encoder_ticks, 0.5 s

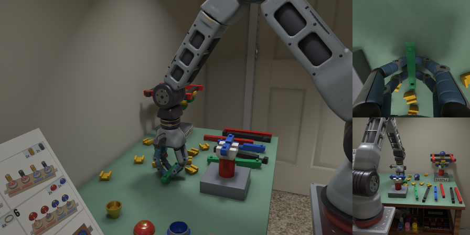R joints 9 35 112 0 34 -4, 813 -85 809, 0 0 -100, 100 -9 0, 12, tips 18 -14 146, 18 14 147, -18 15 146, -18 -13 146. Torso joints 345. Base. Camera 494 672 1263, 35 -88 -32, -93 -36 -2
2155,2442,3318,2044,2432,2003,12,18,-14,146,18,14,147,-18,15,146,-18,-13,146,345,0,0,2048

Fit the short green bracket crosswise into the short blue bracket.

2156,2396,3313,2047,2485,1932,0,18,1,139,18,-10,135,-18,-6,136,-18,10,135,345,0,0,2048
